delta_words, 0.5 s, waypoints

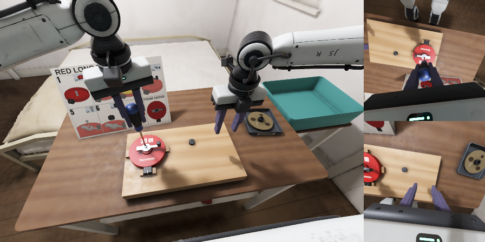R 148 399 303, 0 100 0, 99 0 15, 48. L -133 325 278, 0 100 0, -89 0 -46, 29. Base. Head -8 50. Camera 1345, 0 77 64, 100 0 0

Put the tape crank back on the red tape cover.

R up 1 L right 0 ccw 59 close 8 B500500500
